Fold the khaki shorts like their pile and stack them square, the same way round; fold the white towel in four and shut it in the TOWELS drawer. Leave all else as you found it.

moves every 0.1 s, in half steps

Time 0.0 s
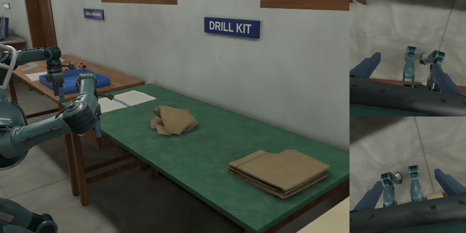C521 R410643585501600501550500413110e420600511 L354629659501600500550499414110e287588688

hold
B503500501
B512500503
B524499506
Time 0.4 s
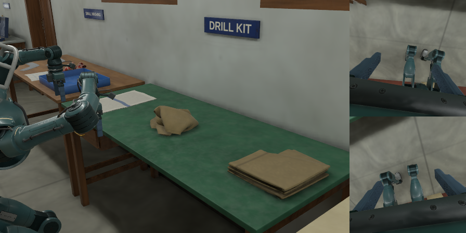C521 R413643587501600501551500414110e422600513 L356629660501600500551499414110e288588689

B536499508
B546499510
B554499512
B560499514
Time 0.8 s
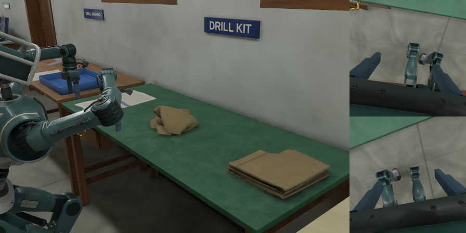C521 R431643601501600501553500415110e440600526 L372629672501600500554499416110e301588697

B563500515
B564500516
B563499515
B560499514
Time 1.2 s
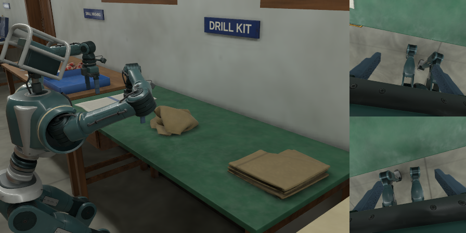C521 R450643619501600501557500418110e466600546 L389629687501600500557499418110e319588711

B554499513
B546499511
B537499509
B526500506
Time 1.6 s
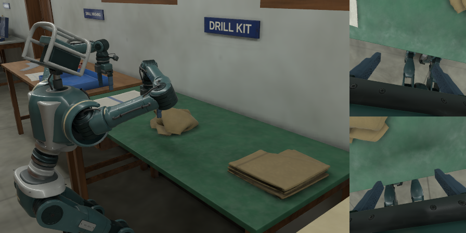C521 R468643635500600501560500420110e485600561 L404629701501600500560499420110e333588721

B514500503
hold
hold
hold
